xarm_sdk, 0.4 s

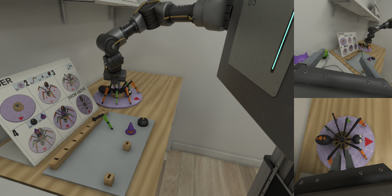R 538 -534 108, 8 -55 -83, -100 -7 -5, 14. L 544 292 306, 51 -85 -15, -86 -51 -4, 110. Base. Camera 316 362 485, 5 -90 -44, -100 -8 5
right.set_servo_cartesian([537.8, -533.8, 108.4, -176.8, -33.8, -88.0])
right.set_gripper_position(105)
left.set_servo_cartesian([544.4, 292.5, 305.9, -164.7, -81.2, -74.2])
left.set_gripper_position(850)
base.move(0.0, 0.0, 0.0)

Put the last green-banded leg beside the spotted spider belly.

right.set_servo_cartesian([541.2, -459.2, 109.2, -167.5, -21.3, -118.0])
right.set_gripper_position(151)
left.set_servo_cartesian([545.1, 293.1, 305.7, -164.9, -81.2, -74.0])
base.move(-0.1, 0.0, 0.0)
